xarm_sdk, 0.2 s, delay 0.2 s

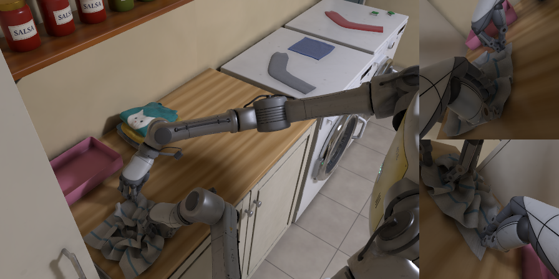R 792 93 18, 22 13 -97, 10 98 16, 0, tips 18 48 135, 26 58 137, 7 54 137, -11 52 131. L 641 169 18, 13 6 -99, -99 -4 -13, 24, tips 16 -32 133, 25 -72 135, 6 -73 135, -12 -70 131. Base. Camera 265 660 915, 31 -68 -67, -91 -41 0
right.set_servo_cartesian([792.4, 93.4, 18.0, 170.8, 11.9, 172.5])
right.set_gripper_position(0)
right.move_thumb(18.0, 47.5, 134.7)
right.move_index(25.7, 57.6, 136.7)
right.move_middle(6.8, 54.5, 136.5)
right.move_ring(-11.0, 52.1, 130.9)
left.set_servo_cartesian([640.7, 168.9, 17.8, -172.5, 2.9, -87.4])
left.set_gripper_position(197)
left.move_thumb(15.6, -32.1, 132.9)
left.move_index(24.6, -71.6, 134.8)
left.move_middle(6.3, -73.2, 135.2)
left.move_ring(-11.5, -70.1, 131.1)
base.move(0.0, 0.0, 0.0)

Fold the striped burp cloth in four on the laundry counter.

right.set_servo_cartesian([792.6, 92.8, 14.0, 170.9, 11.9, 172.5])
right.move_thumb(23.1, 85.8, 112.9)
right.move_index(19.2, 31.8, 124.2)
right.move_middle(5.6, 40.1, 128.5)
right.move_ring(-11.0, 51.7, 130.8)
left.set_servo_cartesian([641.4, 169.2, 16.7, -172.5, 2.9, -87.4])
left.set_gripper_position(207)
left.move_thumb(14.6, -30.5, 133.3)
left.move_index(24.6, -71.9, 135.1)
left.move_middle(6.3, -72.3, 135.1)
left.move_ring(-11.5, -68.1, 131.1)
base.move(0.1, -0.1, 0.0)
